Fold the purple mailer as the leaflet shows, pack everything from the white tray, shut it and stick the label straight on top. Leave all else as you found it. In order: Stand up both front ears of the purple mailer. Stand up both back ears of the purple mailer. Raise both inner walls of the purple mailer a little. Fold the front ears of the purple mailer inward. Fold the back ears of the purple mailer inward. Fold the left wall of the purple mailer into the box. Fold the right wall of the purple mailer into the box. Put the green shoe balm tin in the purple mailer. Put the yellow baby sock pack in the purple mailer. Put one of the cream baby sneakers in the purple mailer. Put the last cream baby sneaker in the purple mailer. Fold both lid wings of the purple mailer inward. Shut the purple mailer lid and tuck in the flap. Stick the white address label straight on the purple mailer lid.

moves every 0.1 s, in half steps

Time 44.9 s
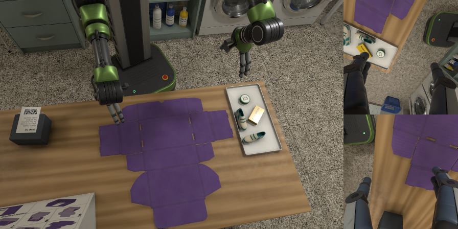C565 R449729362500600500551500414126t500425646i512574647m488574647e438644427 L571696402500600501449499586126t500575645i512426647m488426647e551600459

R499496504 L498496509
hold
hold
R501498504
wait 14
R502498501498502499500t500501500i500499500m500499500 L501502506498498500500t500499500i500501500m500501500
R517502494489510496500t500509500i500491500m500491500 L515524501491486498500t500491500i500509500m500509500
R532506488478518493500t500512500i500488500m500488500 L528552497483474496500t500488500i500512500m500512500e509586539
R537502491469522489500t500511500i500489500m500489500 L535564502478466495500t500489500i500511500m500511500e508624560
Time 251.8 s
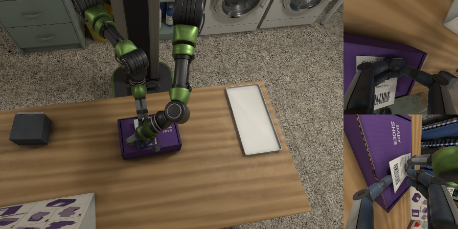C565 R482723348515562423511421439028t500475645i512521647m488521646e425675450 L478731324463592485414460467000t500506627i512499628m488497628e520651416

R492498543509500502500t500502500
R492496543511500502500 Lm500497502
R494498543509500502500
R495498530506500501500t500501500
R498500517504500501500
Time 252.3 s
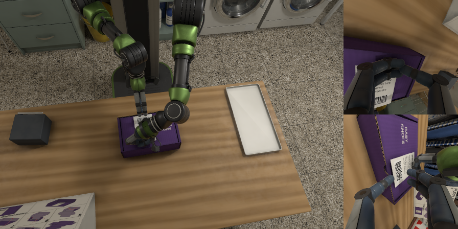C565 R481723356514566426512425435026t500477645i512521647m488521646e423676454 L478731324463592485414460468000t500506627i512498628m488498628e520650415

hold
R499500502
hold
hold
R500500500
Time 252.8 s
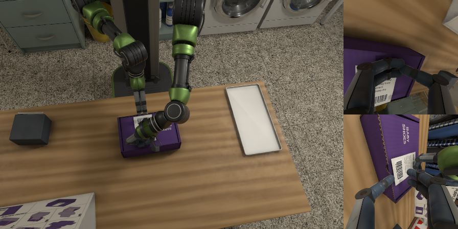C565 R481723357514567427512426434026t500478645i512521647m488521646e422676454 L478731324463592485414460468000t500506627i512498628m488498628e520650415

hold
hold
R501500498
hold
hold
R500500500
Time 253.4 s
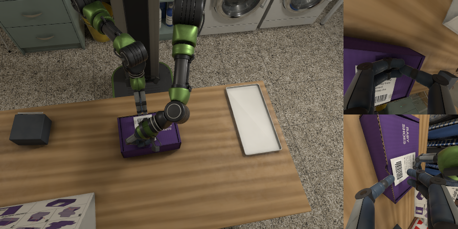C565 R481723356514567427512426434026t500478645i512521647m488521646e423676454 L478731324463592485414460468000t500506627i512498628m488498628e520650415

hold
hold
R496496526498500499500
R486492546495502497500
R459484555496506493500 L502514508500500502500
R431476545497510488500 L500512510
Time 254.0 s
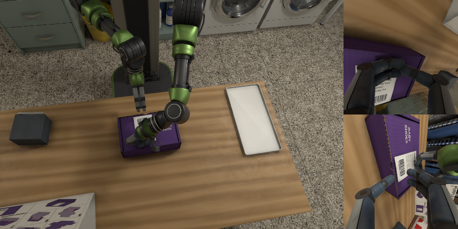C565 R479722362514566426511425435026t500478645i512521647m488521646e419676459 L478731324463592485414460467000t500506627i512498628m488498628e520650415

R401470525500516482500 L497498523
R384468507501518479500 L496482542
R376466498503520477500 L490480570
R374464497502522475500 L488480587
R372462497502522475500 L489500577t500497499i500501499m500502499
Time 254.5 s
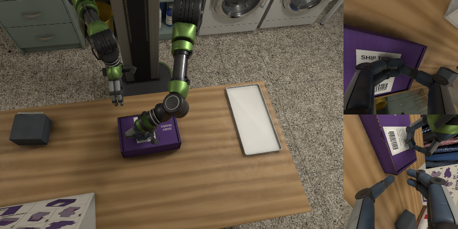C565 R457716363515565425492426434026t500478645i512521647m488521646e412676472 L476729331462592486414460467000t500506627i512495630m488495630e520661428

R378464496503522477500 L494516555t500491494i500507496m500507496
R411474496502516483500 L496504534t500486489i500512492m500511493
L496484528t500490492i500509495m500508495
L493482541t500495497i500505498m500504498
L492494553t500500501i500501500m500501500
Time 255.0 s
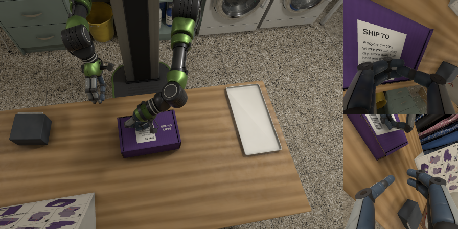C565 R440711362515564425477428434026t500478645i512521647m488521646e414675477 L475728340462591485415459467000t500501624i512498628m488498628e521666438

L493514551t500504503i500498502m500497502
L496524534t500504503i500497502m500497502
L498522517t500503502m500497501
Lt500502501
Li500499500m500499500
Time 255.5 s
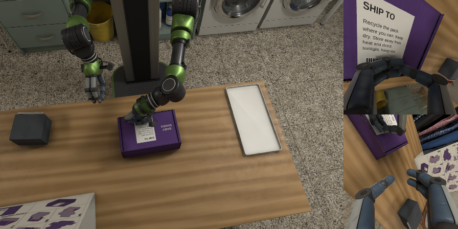C565 R440711363515564425477428434026t500478645i512521647m488521646e414675477 L474731346462591485415459467000t500505627i512496630m488495630e521669444

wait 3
Lt500500501m500500501
Li500499500m500500501
Lm500499500
Lt500499500i500500501m500499500
hold
Li500500501
hold
hold
Rt500491500i500509500m500509500 L504466499t500503503i500497503m500497503
Rt500483500i500517500m500517500 L514430499497502497500t500518512i500482511m500483511
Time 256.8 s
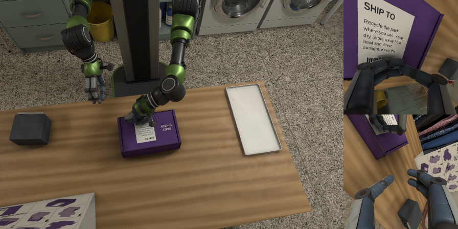C565 R440711362515564425477428434028t500477645i512522647m488522646e414675477 L474731346463592486414460467000t500505628i512496631m488494630e521669444

R499498502t500476500i500524500m500525500 L543412506491502488500t500534516i500469514m500470514
Rt500480500i500520500m500521500 L571420522487504478500t500538513i500463512m500465512
L595436535483504471500
L606448541480506468500t500517503i500481503m500483503
Rm500502500 L613454543479506464500t500507501i500491501
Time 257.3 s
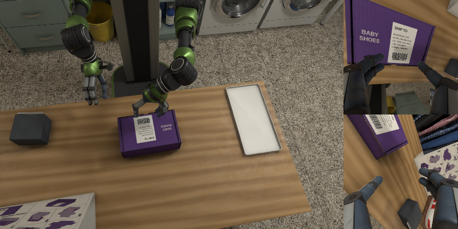C565 R440711363515564425477428434079t500452646i512547647m488548646e414675477 L490715351477594477408471474076t500547645i512454646m488455646e523672453

L613458543479506464500m500495501
L613460543479506462500
L613462543479504462500
L613462543479504462500
L608462540479504464500
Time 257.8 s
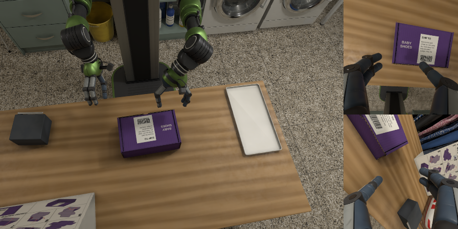C565 R440711362515564425477428434079t500451646i512547647m488548646e414675477 L513707359500593463402492480080t500549645i512452647m488452647e526675466

L579472531486504475500
L545484518
hold
hold
hold
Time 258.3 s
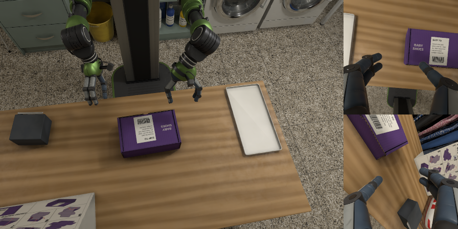C565 R440711362515564425477428434079t500451646i512547647m488548646e414675477 L521704361507591458402499481080t500549645i512452647m488452647e526676471

hold
hold
hold
hold
R501498504 L501500504
hold
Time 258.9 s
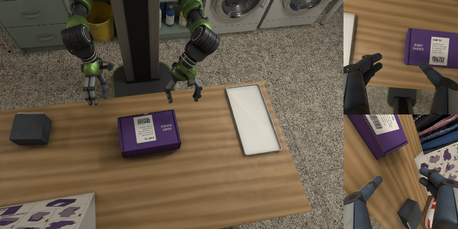C565 R440711363515564425477428434079t500451646i512547647m488548646e414675477 L521705362507591459402499481080t500549645i512452647m488452647e526676471

hold
hold
hold
hold
hold
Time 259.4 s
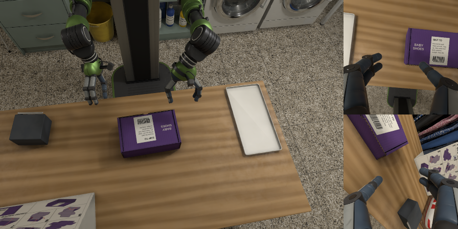C565 R440711363515564425477428434079t500451646i512547647m488548646e414675477 L521705362507591459402499481080t500549645i512452647m488452647e526676471

done
